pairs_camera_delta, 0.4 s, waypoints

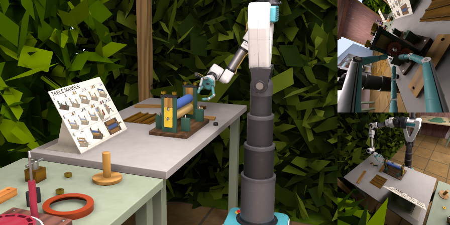R 163 -84 2492, -37 53 -76, 15 85 51, 36, tips 0 -27 199, 21 12 198, -20 12 199. Base. Camera 634, -1 -97 -24

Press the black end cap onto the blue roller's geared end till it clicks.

position x=+41 y=+37 z=-53 rotation rx=+25.9 ry=+2.6 rz=-11.6 grip=+3 thumb thumb_x=+0 thumb_y=+0 thumb_z=+1 index index_x=+2 index_y=+2 index_z=+1 middle middle_x=-2 middle_y=+2 middle_z=+1 | base forward=+0 left=+0 turn_left=+0.0
